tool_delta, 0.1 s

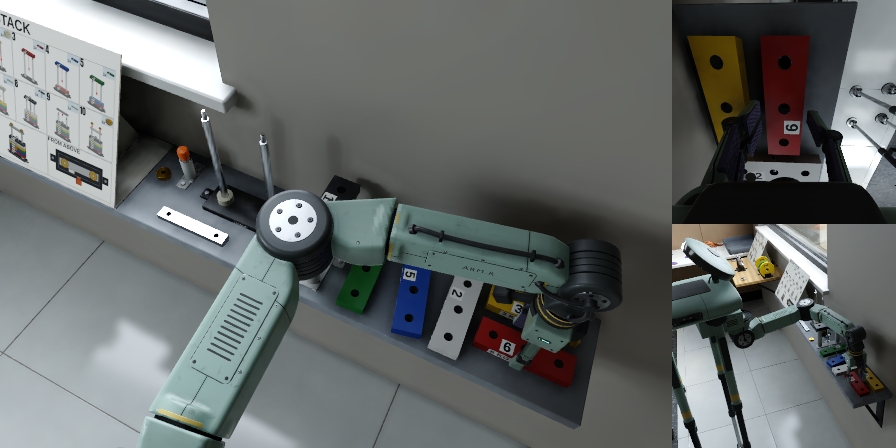R 325 766 296, 2 100 4, -44 4 -90, 59. Base. Camera 806, 2 83 56, 100 -2 0

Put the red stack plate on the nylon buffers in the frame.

R500501514500500500500 B500500500
